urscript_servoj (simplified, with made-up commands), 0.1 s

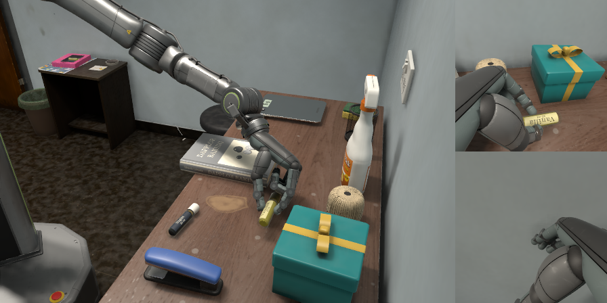R joints 12 6 121 -15 -51 102, 703 -277 310, 88 45 -14, 46 -89 3, 114, tips 18 -13 147, 25 124 148, 5 125 149, -15 125 145, -33 123 122. L joints 12 49 62 65 -33 32, 674 680 48, 45 -44 -78, -70 -71 0, 7, tips 17 -36 147, 19 -71 148, 8 -52 77, -12 -48 69, -25 -48 62. Torso joints 812. Camera 1205 331 574, -77 36 -53, 43 90 0
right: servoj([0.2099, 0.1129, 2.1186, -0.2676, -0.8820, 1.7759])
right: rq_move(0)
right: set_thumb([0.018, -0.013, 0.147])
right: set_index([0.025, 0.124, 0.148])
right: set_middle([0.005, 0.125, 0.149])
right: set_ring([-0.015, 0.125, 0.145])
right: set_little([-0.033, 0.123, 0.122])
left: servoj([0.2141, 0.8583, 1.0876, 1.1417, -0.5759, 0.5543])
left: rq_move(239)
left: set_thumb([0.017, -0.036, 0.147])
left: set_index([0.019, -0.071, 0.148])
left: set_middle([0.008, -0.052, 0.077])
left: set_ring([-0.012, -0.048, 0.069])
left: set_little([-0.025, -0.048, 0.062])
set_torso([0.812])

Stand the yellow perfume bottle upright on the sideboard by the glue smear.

left: servoj([0.2059, 0.8835, 1.1312, 1.1330, -0.6016, 0.5941])
left: rq_move(255)
left: set_thumb([0.021, -0.052, 0.142])
left: set_index([0.022, -0.056, 0.143])
left: set_middle([0.008, -0.053, 0.075])
left: set_ring([-0.012, -0.049, 0.068])
left: set_little([-0.025, -0.049, 0.060])
